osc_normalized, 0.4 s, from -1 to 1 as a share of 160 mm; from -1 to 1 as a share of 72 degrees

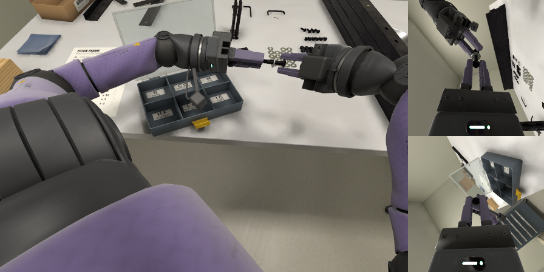R 427 193 165, 6 90 -43, -44 -36 -82, 14. L 393 238 163, 63 -77 0, 37 31 -87, 12. Camera 109 56 404, 34 41 -85, 76 -65 0

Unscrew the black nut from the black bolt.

[0.000, 0.000, 0.000, 0.000, 0.000, 0.000, 1.00, 0.000, 0.000, 0.000, 0.010, -0.014, 0.000, 0.21]
